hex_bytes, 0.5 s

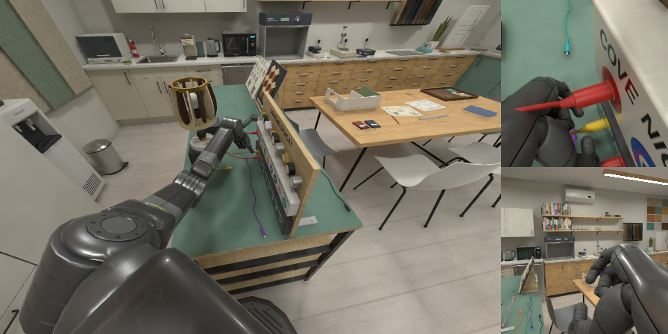R 496 157 50, -43 49 76, 44 -62 65, 15, tips 17 25 107, 17 68 108, 6 43 75, -10 40 66, -22 39 60. L 7 535 683, 47 87 -11, 20 -23 -95, 15, tips 17 -26 106, 17 -68 108, 6 -44 74, -10 -40 65, -22 -40 58. Base. Head 35 44. Camera 609, 0 69 72, 100 0 0

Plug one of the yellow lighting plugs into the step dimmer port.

8097FC7FF800800800D738008008008008008008008008008008008008008008004EE93A5149838A7834D7880080080080080080080080080080080080080980780E7FF802802800800
